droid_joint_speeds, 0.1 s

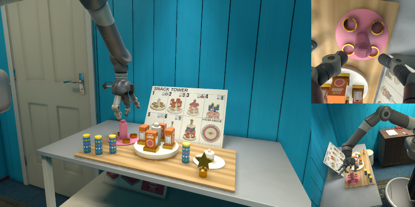R joints -13 58 8 76 -23 53 -10, 694 209 146, 3 1 -100, 94 34 3, 54, tips 0 -39 176, 30 122 159, 0 37 178, -30 124 157. Torso joints 857. Camera 38 -522 393, 77 61 -19, 62 -78 1

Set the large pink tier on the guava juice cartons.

[0.00, 0.08, 0.00, -0.03, 0.01, -0.05, 0.02, 0.65, 0.000, 0.000, 0.000, 0.000, 0.000, 0.000, 0.000, 0.000, 0.000, 0.000, 0.000, 0.000, -0.001]
